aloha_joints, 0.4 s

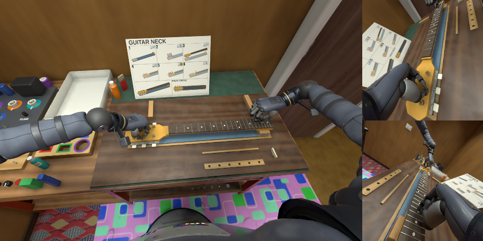R joints 43 61 -54 59 131 -86 -101, 469 -396 931, -7 34 -94, 9 94 33, 0, tips 21 44 80, 19 40 121, 6 43 75, -10 40 66, -22 39 60. L joints 68 47 -95 109 59 -40 15, 478 95 922, 0 1 -100, -56 83 1, 1, tips 15 -35 123, 16 -58 124, 7 -44 66, -10 -40 58, -21 -40 53. Torso joints 790. Base. Head -9 54. Camera 122 -10 1493, 58 -9 -81, -16 -99 0
[1.188, 0.818, -1.651, 1.907, 1.033, -0.703, 0.262, 0.01, 0.015, -0.035, 0.123, 0.016, -0.058, 0.124, 0.007, -0.044, 0.066, -0.010, -0.040, 0.058, -0.021, -0.040, 0.053, 0.749, 1.066, -0.946, 1.028, 2.295, -1.509, -1.770, 0.00, 0.021, 0.044, 0.080, 0.019, 0.040, 0.121, 0.006, 0.043, 0.075, -0.010, 0.040, 0.066, -0.022, 0.039, 0.060, 0.790, 0.000, 0.000, 0.000, -0.157, 0.943]

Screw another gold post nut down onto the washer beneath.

[1.250, 0.745, -1.667, 1.682, 1.756, -0.782, -0.805, 0.00, 0.016, -0.045, 0.120, 0.017, -0.049, 0.121, 0.006, -0.044, 0.063, -0.010, -0.041, 0.057, -0.021, -0.041, 0.051, 0.748, 1.059, -0.949, 1.017, 2.292, -1.510, -1.775, 0.00, 0.021, 0.044, 0.080, 0.018, 0.040, 0.121, 0.006, 0.043, 0.075, -0.010, 0.040, 0.066, -0.023, 0.038, 0.061, 0.789, 0.000, 0.000, 0.000, -0.156, 0.943]
